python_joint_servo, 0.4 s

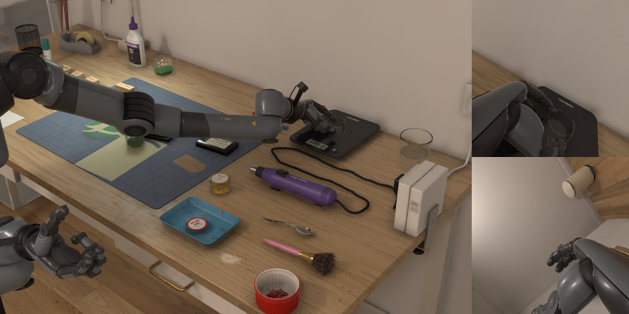R joints 34 32 -71 110 -66 -70 -96, 514 27 1035, 58 25 78, 81 -4 -59, 70, tips 17 3 124, 28 90 125, 6 90 124, -13 40 67. L joints 15 49 30 34 -14 -33 129, 397 925 800, 67 46 -58, 63 -77 11, 27, tips 18 -18 124, 26 -78 125, 6 -45 64, -14 -43 57. Torso joints 578. Camera 1287 -421 1710, -58 62 -53, 75 66 -3
right.servo_j([0.586, 0.555, -1.234, 1.926, -1.151, -1.215, -1.670])
right.gripper.move(0.070)
right.move_thumb(0.017, 0.003, 0.124)
right.move_index(0.028, 0.090, 0.125)
right.move_middle(0.006, 0.090, 0.124)
right.move_ring(-0.013, 0.040, 0.067)
left.servo_j([0.260, 0.861, 0.517, 0.596, -0.240, -0.583, 2.244])
left.gripper.move(0.027)
left.move_thumb(0.018, -0.018, 0.124)
left.move_index(0.026, -0.078, 0.125)
left.move_middle(0.006, -0.045, 0.064)
left.move_ring(-0.014, -0.043, 0.057)
torso.move(0.578)

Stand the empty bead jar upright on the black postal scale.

right.move_thumb(0.017, 0.003, 0.123)
right.move_index(0.027, 0.090, 0.125)
right.move_middle(0.006, 0.091, 0.125)
right.move_ring(-0.013, 0.040, 0.066)
left.servo_j([0.261, 0.862, 0.516, 0.593, -0.241, -0.582, 2.245])
left.gripper.move(0.032)
left.move_thumb(0.018, -0.012, 0.124)
left.move_index(0.027, -0.083, 0.125)
left.move_ring(-0.013, -0.043, 0.057)
